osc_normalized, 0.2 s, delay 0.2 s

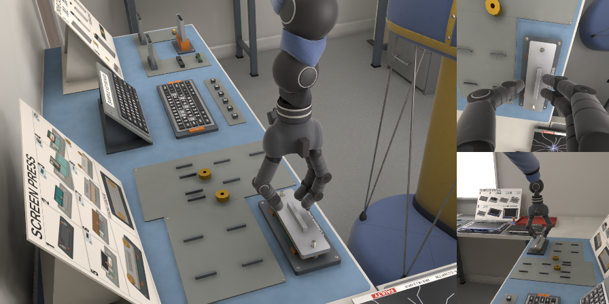R 778 217 81, 5 3 -100, -98 18 -5, 32, tips 0 -28 176, 15 26 178, -15 26 178. Camera 1211 803 703, -38 -73 -57, -86 50 -7

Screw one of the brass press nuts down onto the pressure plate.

[0.098, -0.228, -0.018, -0.005, -0.135, 0.220, 0.57, 0.000, 0.000, 0.000, 0.000, 0.000, 0.000, 0.000, 0.000, 0.000]
